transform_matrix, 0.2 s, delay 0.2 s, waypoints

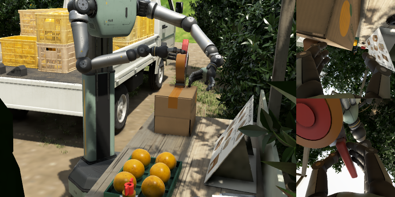R 557 167 382, 77 63 0, -55 67 -50, 17, tips 0 -19 145, 23 10 144, 0 16 146, -23 21 148. L 725 145 227, 25 -85 -47, 91 37 -18, 90, tips 0 54 145, 23 -55 146, 0 -53 147, -23 -52 146. Base. Camera 1995 -1219 683, -75 60 -28, 62 79 3
right matrix: 0.318 -0.547 0.774 0.557 -0.387 0.671 0.633 0.167 -0.866 -0.501 0.001 0.382; gripper: 0.017; thumb: 0.000 -0.019 0.145; index: 0.023 0.010 0.144; middle: 0.000 0.016 0.146; ring: -0.023 0.021 0.148
left matrix: -0.327 0.912 0.248 0.725 0.381 0.367 -0.849 0.145 -0.865 -0.184 -0.467 0.227; gripper: 0.090; thumb: 0.000 0.054 0.145; index: 0.023 -0.055 0.146; middle: 0.000 -0.053 0.147; ring: -0.023 -0.052 0.146
base: 0.000 0.000 0.000

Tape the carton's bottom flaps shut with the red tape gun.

right matrix: 0.324 -0.544 0.774 0.533 -0.386 0.671 0.633 0.198 -0.864 -0.504 0.008 0.379; gripper: 0.003; thumb: 0.000 0.006 0.133; index: 0.023 0.003 0.141; middle: 0.000 0.007 0.143; ring: -0.023 -0.001 0.139
left matrix: -0.317 0.914 0.254 0.724 0.394 0.371 -0.841 0.145 -0.863 -0.166 -0.477 0.220; index: 0.023 -0.047 0.147; ring: -0.023 -0.052 0.147
